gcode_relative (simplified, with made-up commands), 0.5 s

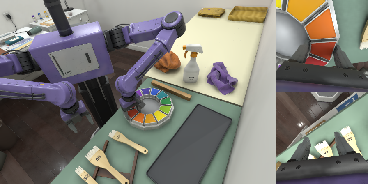R 381 -45 983, 0 0 -100, -22 97 0, 67. L 343 195 903, 0 0 -100, 26 -96 0, 67. Base. Camera 852 141 1534, -71 14 -69, 30 94 -12

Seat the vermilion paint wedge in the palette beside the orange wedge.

T1 G91 G1 X0.0 Y0.0 Z0.0 A0.0 B0.0 C0.0 S67.5
T2 G91 G1 X-0.3 Y-0.4 Z50.5 A0.0 B0.0 C0.0 S94.0
